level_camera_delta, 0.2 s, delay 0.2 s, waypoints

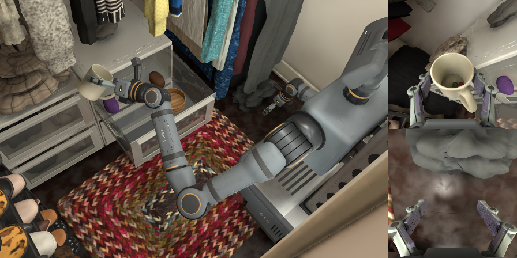R 471 1323 966, -19 97 18, 75 3 66, 106. L -261 834 705, -86 20 46, 46 67 58, 77. Camera 1378, 5 85 53, 100 -6 0

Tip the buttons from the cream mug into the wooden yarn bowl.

R500500500499501500500 L568543548466515500470
